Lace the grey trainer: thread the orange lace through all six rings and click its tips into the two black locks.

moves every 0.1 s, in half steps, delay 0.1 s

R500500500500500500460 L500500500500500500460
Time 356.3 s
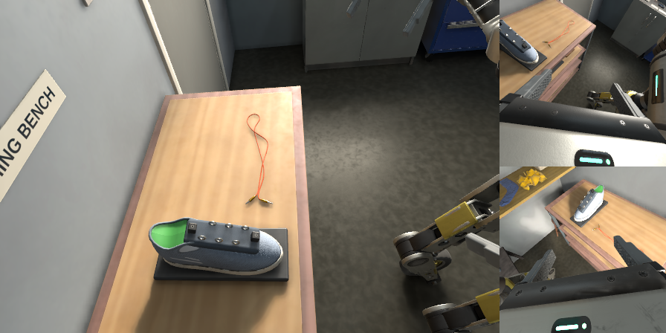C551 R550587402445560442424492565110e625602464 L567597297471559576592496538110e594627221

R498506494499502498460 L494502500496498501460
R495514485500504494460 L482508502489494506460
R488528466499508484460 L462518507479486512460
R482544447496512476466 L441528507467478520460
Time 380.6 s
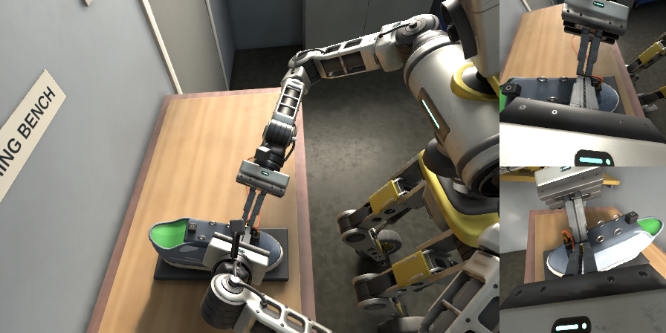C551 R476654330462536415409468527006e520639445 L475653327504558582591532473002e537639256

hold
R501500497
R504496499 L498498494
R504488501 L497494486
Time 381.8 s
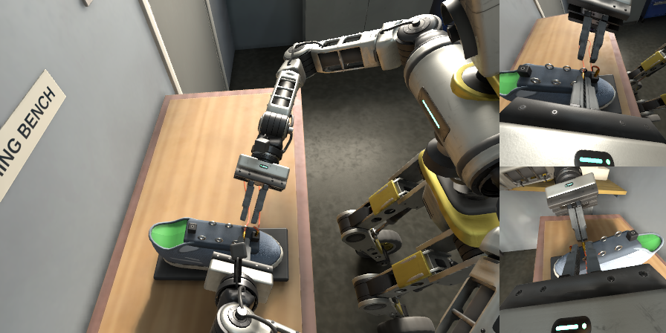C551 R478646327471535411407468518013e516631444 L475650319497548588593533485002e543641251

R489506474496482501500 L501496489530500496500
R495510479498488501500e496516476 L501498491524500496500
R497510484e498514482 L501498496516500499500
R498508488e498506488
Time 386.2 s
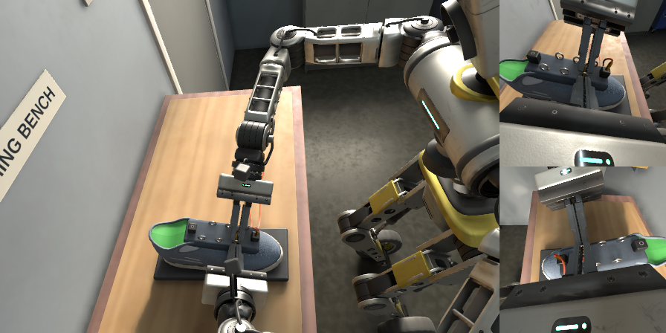C551 R471651321476558422405468505006e507613431 L470654318489543590594533495002e544644252

hold
R500500500500500500510
R500500500500500500507
hold
L499500498
R502496499 L497502492
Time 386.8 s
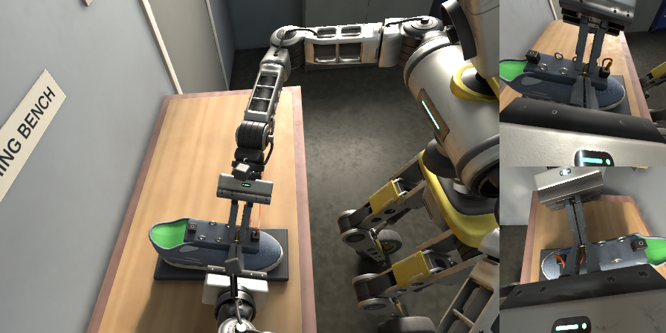C551 R471651321476558422405468505013e507613431 L470654318490543590594533495002e544644252

R504488501 L497504484
R506480500 L496504476
R506476498503502501500 L495502474498498501500
R501480489506502500500 L493498475494498500500
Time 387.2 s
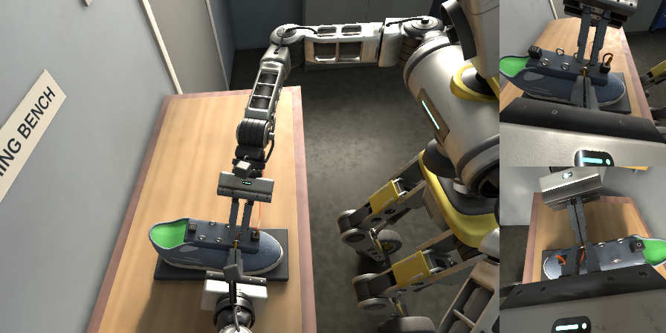C551 R471649321476558422405468505013e507611432 L469655315490543590594533495002e545643251

R495492479510502499500 L492492477487496500500
R486504473512504498500 L493486479479492501500
R484508472513504500500 L496482482471490501500
R487510475509504501500 L497484484469490502500
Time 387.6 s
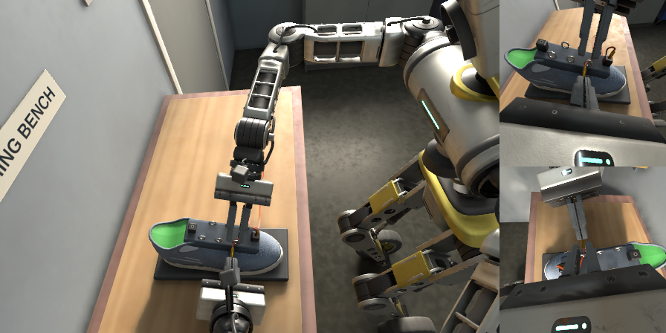C551 R470647317475563427405468505013e506608426 L468653310486551585594532496002e544640249

R491512480504502501500 L497488486473490501500
R493512486 L499492492483494500500
R496510489502500499500
R496508493 L499500498498500501500
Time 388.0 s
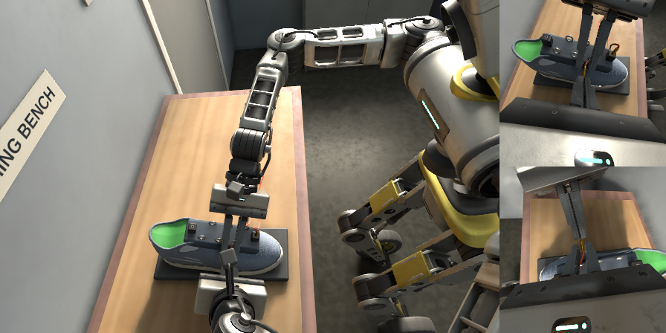C551 R468649313474567430406468505013e505608419 L467650307481565573594532496002e544634247

R499504496 L500500500
hold
hold
hold
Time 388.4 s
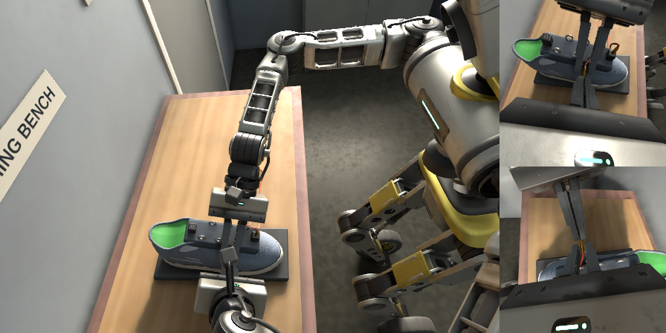C551 R468650311474567431405468504013e505608418 L467650307481567572594533495002e544634246

R500500500500500500488
hold
hold
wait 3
L500500500500500500510
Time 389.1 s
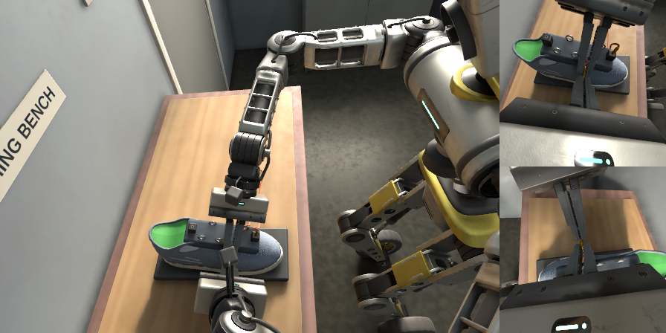C551 R468650311474567431405468504006e505608418 L467650307481567572594533495002e544634246

R500498500 L500500500500500500508
hold
hold
R504490505 L501496496
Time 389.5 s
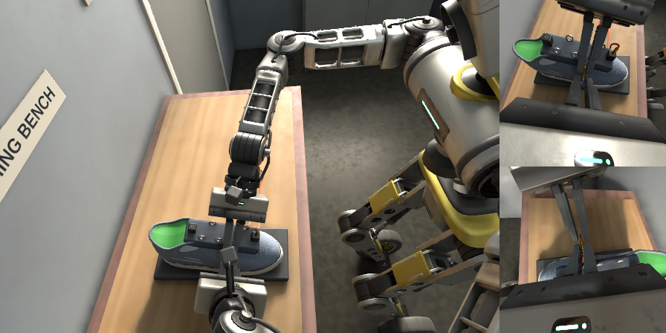C551 R468650311474567431405468504006e505608418 L467650307481567572594533495009e544634246

R509470514 L504488488
R516452528498500501500 L505482484
R521442548 L505482484
R522442571498498501500e515466575 L505484490502500499500
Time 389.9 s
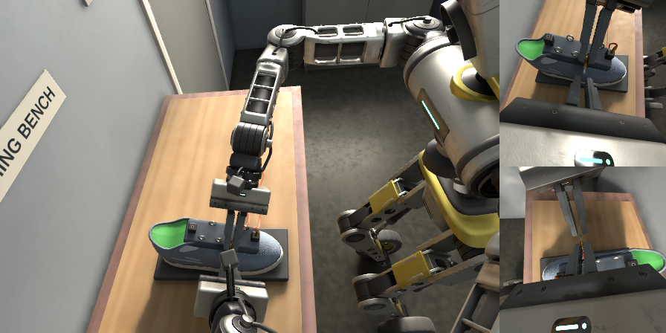C551 R469644314474567430406467505006e505605422 L468648305480566572594533495009e545633245

R521444592496498499500 L504486501504502499500
R520446607496498499500 L502492512504502499500
R521448616496498499500 L499496522504502501500
R519448618494496500500 L500498523504502501500
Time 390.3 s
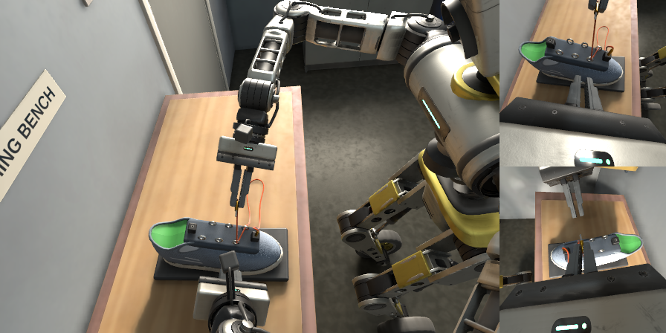C551 R474632333474565428406467505006e511600441 L469645304482565574595532495009e545632245

R520448620494496500500 L501498523506502500500
R520450620495498498500 L500498525506502500500
R519450618495498498500 L500498525506502500500
R517462604494496500500 L500498523
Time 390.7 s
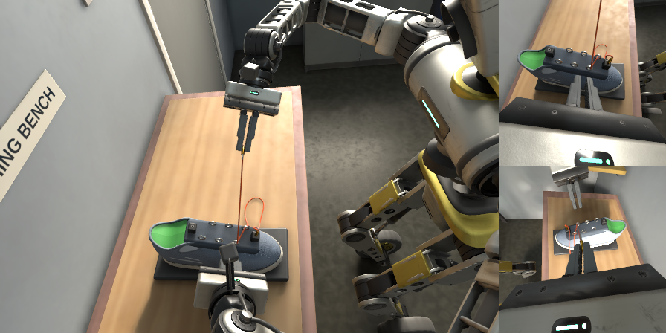C551 R479620359475561425406467505006e525601463 L469645309482562577594533495009e544633247

R511484581494496500500e559508549 L500498523504502499500
R501520546494496500500 L500496523506502500500
R491556510492498501500 L500498523506502500500
R485588480491498499500 L500498523506502500500
